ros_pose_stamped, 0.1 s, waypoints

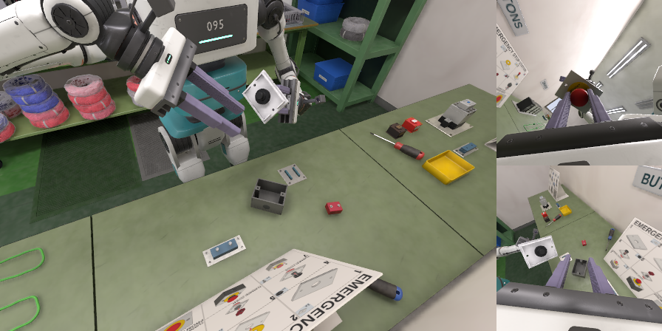R 430 -118 371, 33 65 -69, 72 -64 -26, 43. L 349 38 321, 26 -82 52, -48 35 80, 41. Base. Camera 728 -298 638, -53 38 -76, 56 83 3
right_pose: {position: {x: 0.4299, y: -0.1178, z: 0.3710}, orientation: {x: -0.857, y: -0.331, z: -0.293, w: 0.264}}
right_gripper: {position: 0.0434}
left_pose: {position: {x: 0.3490, y: 0.0382, z: 0.3213}, orientation: {x: 0.492, y: -0.010, z: 0.284, w: 0.823}}
left_gripper: {position: 0.0405}
base: {forward: 0.0000, left: 0.0000, turn_left: 0.000}

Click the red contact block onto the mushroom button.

right_pose: {position: {x: 0.4281, y: -0.1173, z: 0.3719}, orientation: {x: -0.856, y: -0.335, z: -0.292, w: 0.263}}
left_pose: {position: {x: 0.3474, y: 0.0383, z: 0.3228}, orientation: {x: 0.492, y: -0.012, z: 0.284, w: 0.823}}
left_gripper: {position: 0.0301}
base: {forward: 0.0169, left: -0.0004, turn_left: 0.014}
